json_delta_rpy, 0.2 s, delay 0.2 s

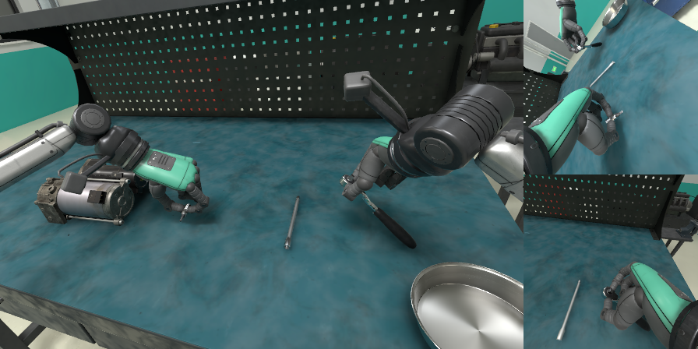R 638 36 887, 9 52 -85, 98 -18 -1, 9, tips 18 28 108, 18 60 109, 6 45 63, -10 43 56, -22 42 51. L 582 327 837, 21 4 -98, -22 98 -1, 0, tips 18 -35 106, 20 -56 108, 7 -45 63, -10 -43 56, -22 -42 51. Head 19 13. Camera 235 30 1157, 80 32 -51, 31 -95 -10

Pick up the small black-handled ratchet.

{"right": {"position": {"x": -2.7, "y": -15.4, "z": 23.8}, "rotation": {"roll": 7.0, "pitch": 1.1, "yaw": 2.4}, "grip": 0.00}, "left": {"position": {"x": 3.9, "y": -31.0, "z": 0.3}, "rotation": {"roll": 0.4, "pitch": 0.3, "yaw": 7.7}, "thumb": {"thumb_x": 0.9, "thumb_y": -0.2, "thumb_z": -0.1}, "index": {"index_x": 1.0, "index_y": 0.0, "index_z": -0.1}}}
